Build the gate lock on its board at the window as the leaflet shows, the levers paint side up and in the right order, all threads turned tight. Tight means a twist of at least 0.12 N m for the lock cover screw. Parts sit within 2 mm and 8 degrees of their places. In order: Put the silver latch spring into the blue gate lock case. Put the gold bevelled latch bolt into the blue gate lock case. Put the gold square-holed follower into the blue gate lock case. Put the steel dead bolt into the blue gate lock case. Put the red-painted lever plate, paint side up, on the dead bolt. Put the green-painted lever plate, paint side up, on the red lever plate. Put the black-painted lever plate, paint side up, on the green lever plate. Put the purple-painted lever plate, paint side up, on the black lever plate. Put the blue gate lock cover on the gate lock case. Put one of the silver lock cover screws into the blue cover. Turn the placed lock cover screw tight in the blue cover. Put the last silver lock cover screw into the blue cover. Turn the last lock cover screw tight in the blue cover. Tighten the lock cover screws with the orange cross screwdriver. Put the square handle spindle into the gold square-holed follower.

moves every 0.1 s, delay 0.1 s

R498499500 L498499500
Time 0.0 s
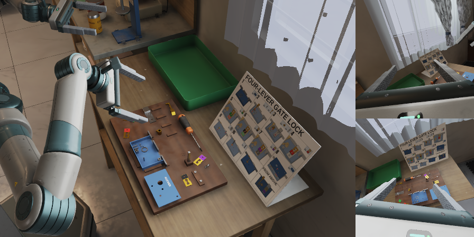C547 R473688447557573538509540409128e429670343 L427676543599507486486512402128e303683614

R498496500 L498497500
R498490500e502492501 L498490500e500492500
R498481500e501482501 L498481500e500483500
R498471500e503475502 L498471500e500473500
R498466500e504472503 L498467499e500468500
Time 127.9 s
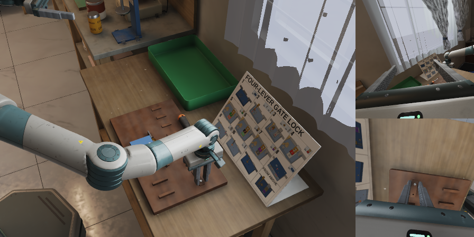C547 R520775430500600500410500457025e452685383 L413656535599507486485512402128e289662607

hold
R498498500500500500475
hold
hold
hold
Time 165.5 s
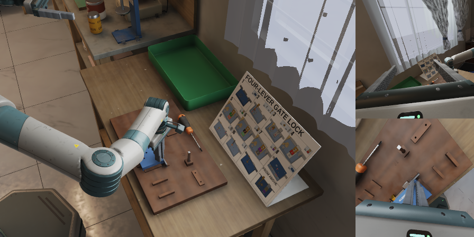C547 R481772454500600500441500419008e450684377 L413655535599507486485512402128e290662607

R499499500500574500500
R499499500500574501500
R499499500500573501500
R499499500500574501500
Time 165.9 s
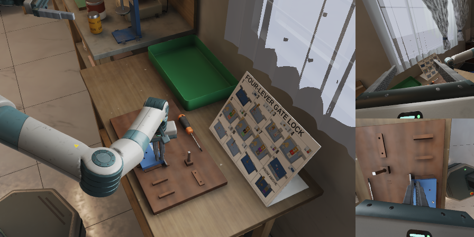C547 R481772454500600500400500498008e450685377 L413656535599507486485512402128e290662607

R499498500500573500500
R499498500500574500500e501500502
R499498500500574500500
R499498500500574500500
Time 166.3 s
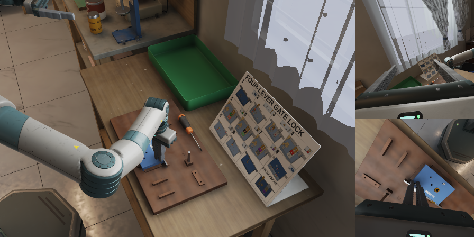C547 R481772454500600500431500572008e450685377 L413656535599507486485512402128e290662607

R499498500500574500500
R499498500500573500500
R499498500500574500500
R499498500500574500500
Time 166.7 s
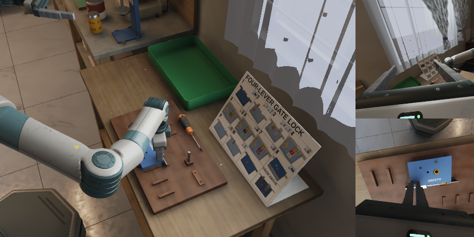C547 R481772454500600500506500600008e450686377 L413656535599507486485512402128e290662607

R499498500500574500500
R499498500500573500500e500502501
R499498500500573500500
R498498500501572500500
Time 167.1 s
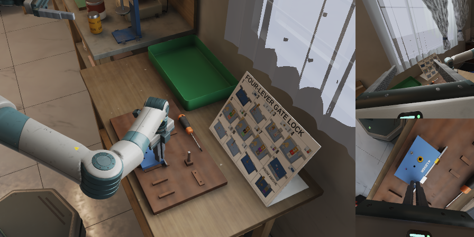C547 R481772454500600499577500564008e450687377 L413655535599507486485512402128e290662607

R499498500501563500500
R499498500501550500500
R499499500500531500500
hold
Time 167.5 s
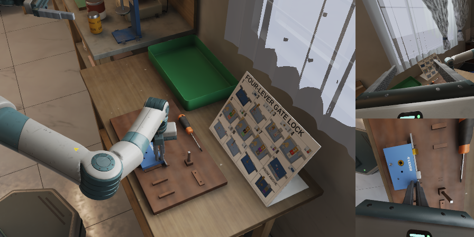C547 R481772454500600500600500506008e449687377 L413655535599507486485512402128e289662607

hold
hold
hold
R499499500500500500510
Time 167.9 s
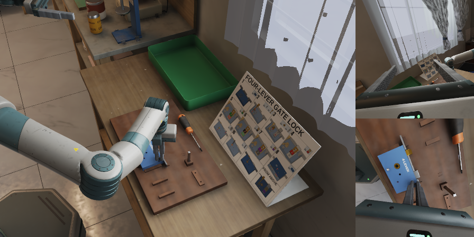C547 R481772454500600500600500493008e449687377 L413655535599507486485512402128e290662607

R499499500500500500505
R499497501
R501487508500499500500
R505476516499495499500
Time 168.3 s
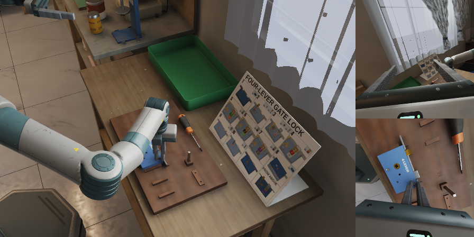C547 R482772454500600500600500493013e449688377 L413656535599507486485512402128e290662607

R509473526496480498500e512503530
R511477532492462498500
R512485535488447498500
R512490534486440499500
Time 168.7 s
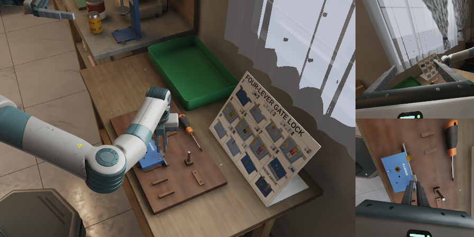C547 R484765460501600497599499510013e452688384 L413655535599507486486512402128e289662607

R511493531485438501500
R510494528484438503500e511504554
R509496526483439505500e510500555
R509497526482439507500
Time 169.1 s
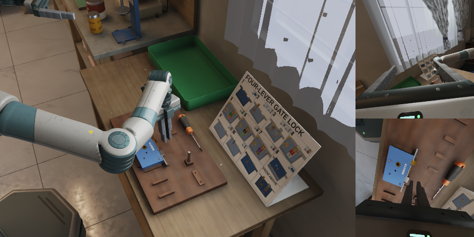C547 R489763472508598482565509576013e457691405 L413656535599507486486512402128e290662607

R509497525481439509500
R509497525480440511500
R509498525479441513500
R508498525478441515500e500494556
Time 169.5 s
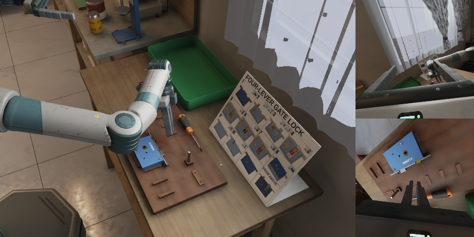C547 R492763480514594469502531595013e459690422 L413656535599507486486512402128e290662606

R508499524477442517500e498493557
R508498524476443519500e495493557
R509499525475445521500e492493561
R509499526474446523500
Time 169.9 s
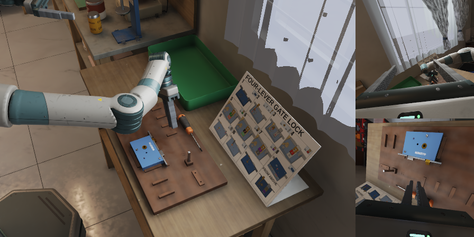C547 R495763488520588456440546565013e458688439 L413655535599507486486512402128e290662606

R510499527474447525500
R510499529473448527500
R511500531473450528500
R511502533473453528500e465504579
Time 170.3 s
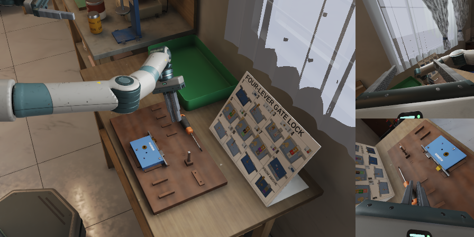C547 R498763496524580446408537513013e455687454 L413656535599507486486512402128e290662606

R511505532477462524500e457507578
R510506528483472518500e454512573
R507504519490484510500
hold
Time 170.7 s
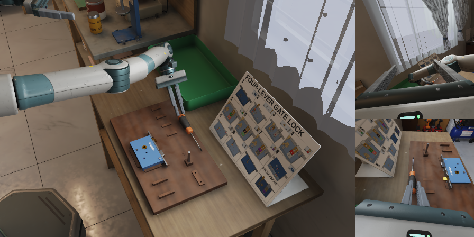C547 R503765507529571436408503462013e440689482 L413656536599507486486512402128e290662606

hold
hold
R498500498501499500500
hold
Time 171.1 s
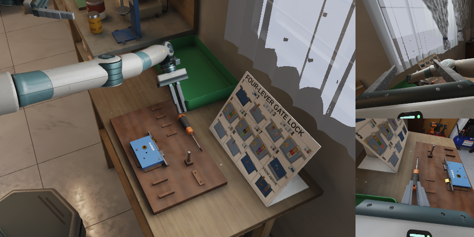C547 R503765509530570436409500458013e438690485 L413655535599507486485512402128e290662606

hold
hold
hold
hold
hold
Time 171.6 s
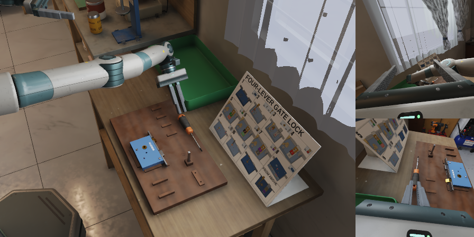C547 R503766509530571436410500457013e439690484 L413656535599507486485512402128e290662606

R498498496
hold
hold
hold
hold
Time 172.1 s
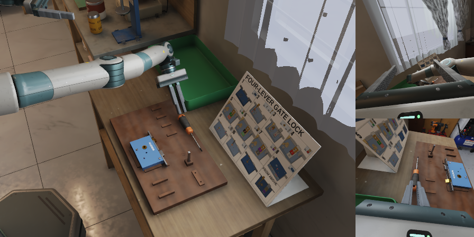C547 R503766509530571436410500457013e440690483 L413656535599507486485512402128e290662606

R501502490500500500532
R505507481
R510513472
R511518469
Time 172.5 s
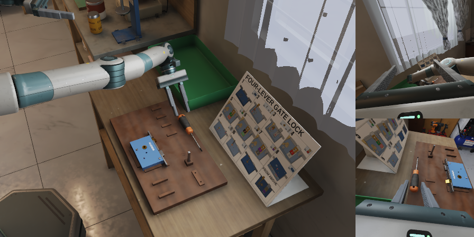C547 R504767506530571436410500457045e442690479 L412656536599507486485512402128e290662606

R509520475500501500500
R505519483
R502513491
R499508496
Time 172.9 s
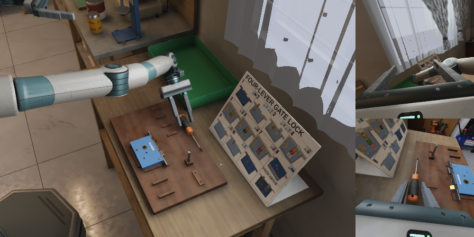C547 R508773499530571436409500458045e443693475 L413655535599507486485512402128e290662606

hold
hold
hold
R499498498500500500460
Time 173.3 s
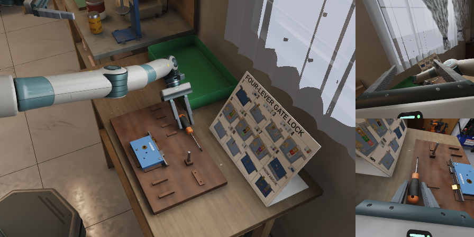C547 R508775498530571436409500458045e443695476 L413655535599507486485512402128e290662606

R499498498500500500460
R498498498500500500467
hold
R497497499
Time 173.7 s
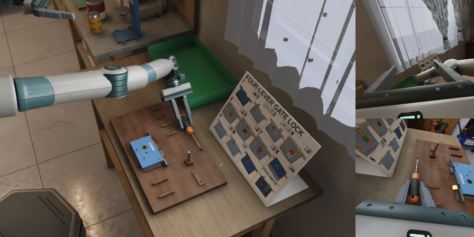C547 R508775498530571436409500458033e443695476 L413656535599507486485512402128e290662606

R491489498501499500500
R483480497503498501500
R475474495506496503500e530471456
R469472493509494505500
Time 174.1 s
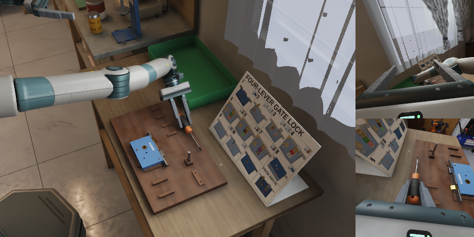C547 R506773498531571437410501457033e446692471 L413656536599507486485512402128e290662607

R466472492511493506500
R462470490513491509500
R459467487516489511500
R456463483518487514500
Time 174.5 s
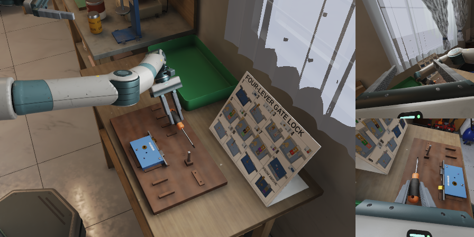C547 R497765496532579448414501450033e456682453 L413655535599507486485512402128e290662606

R454459478521484516500
R454457473523482520500
R455456469524480523500e500479401
R459456466525479526500e492482401
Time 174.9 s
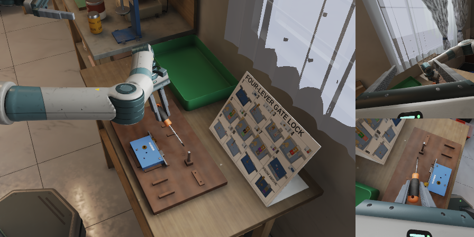C547 R481751489522594476425501434033e461673417 L413655535599507486485512402128e290662607

R463457463525477530500e485486405
R468459461525475534500e481491416
R473461460524473538500e481494433
R476466462523472541500e486501458
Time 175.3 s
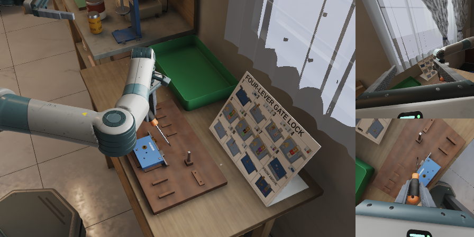C547 R470739476492600504445499417033e456669388 L413656535599507486485512402128e290662607

R477473467521471544500e494507484
R475484475517474541500
R473498485512481530500
R475506492506489517500
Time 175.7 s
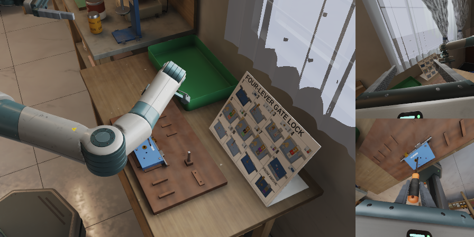C547 R462731466445582515473500404033e455671384 L413656535599507486486512402128e289662607

R482507496
hold
R496500499
hold
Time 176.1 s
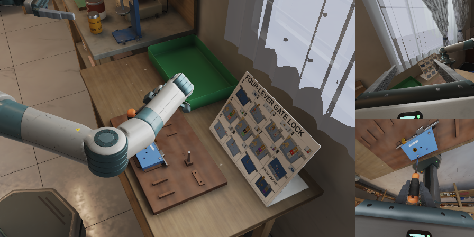C547 R457733464436576514480501402033e454673384 L413655535599507486485512402128e289662607

hold
hold
hold
hold
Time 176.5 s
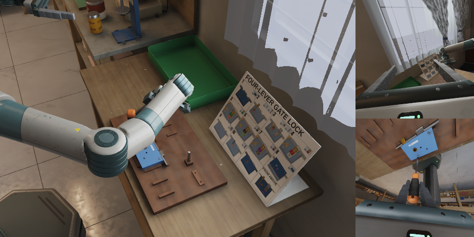C547 R457734465436576514480500402033e455673384 L413656535599507486485512402128e289662607

hold
hold
R499499501
R499499502
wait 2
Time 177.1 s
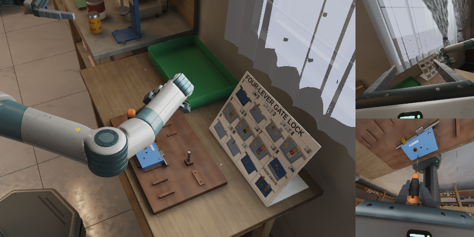C547 R457734465436576514479501402033e455673384 L413656535599507486485512402128e289662607

hold
R499500499
R499502498
R499504498
R499504499
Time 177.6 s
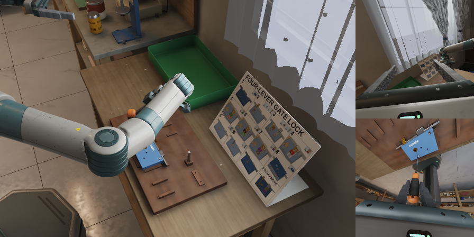C547 R457734465436576514480501402033e455673384 L413656535599507486485512402128e289662607

R498504500
R498504500
R498504500
R499503500500501500500
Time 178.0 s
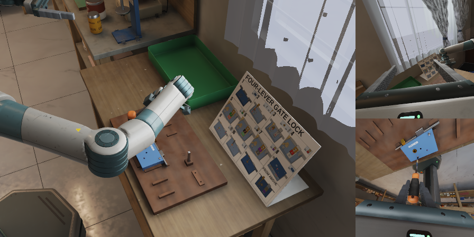C547 R457736465436576514480501402033e455674384 L413656535599507486485512402128e289662607

R499503500500507500500
R499502501500512500500
R499502500500512500500
R499502500500508500500
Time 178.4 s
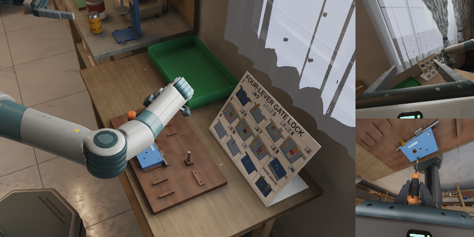C547 R457736465437575519472501404033e453673381 L413655535599507486485512402128e290662607

hold
hold
hold
hold
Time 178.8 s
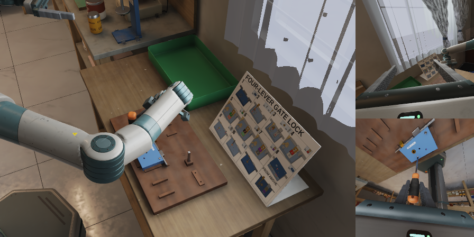C547 R457737465437575521468500405033e453673380 L413656535599507486485512402128e290662607

R499500500501507499500
R499500500501514499500
R499500501501519499500
R499500501500521499500
